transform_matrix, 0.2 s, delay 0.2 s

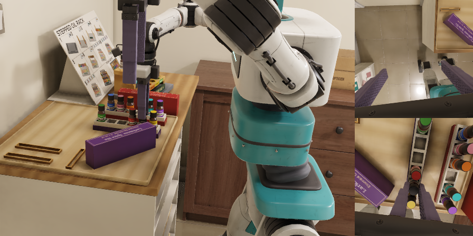R 393 -190 77, -1 0 -100, -13 -99 0, 21. L 370 239 368, 0 0 -100, 0 -100 0, 128. Base. Camera 267 1065 631, 1 -91 -41, -100 -4 6
right matrix: 0.991 -0.132 -0.007 0.393 -0.132 -0.991 0.003 -0.190 -0.007 -0.002 -1.000 0.077; gripper: 0.021
left matrix: 1.000 0.002 0.001 0.370 0.002 -1.000 -0.001 0.239 0.001 0.001 -1.000 0.368; gripper: 0.128
base: 0.000 0.000 0.000

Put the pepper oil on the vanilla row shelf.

right matrix: 0.991 -0.132 -0.006 0.393 -0.132 -0.991 0.004 -0.195 -0.006 -0.003 -1.000 0.136; gripper: 0.008
